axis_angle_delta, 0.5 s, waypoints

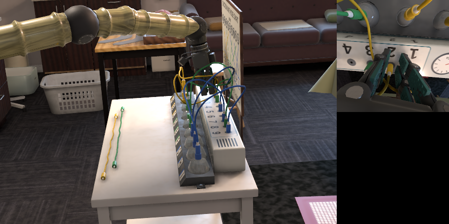R 1061 -37 910, 14 -8 -99, 51 86 0, 22. Base. Camera 303 -1840 1515, 30 90 -33, 94 -33 -6

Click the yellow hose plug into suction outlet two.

position: 0.5 -0.3 -0.5; rotation: -0.85 -0.53 0.02 0.3
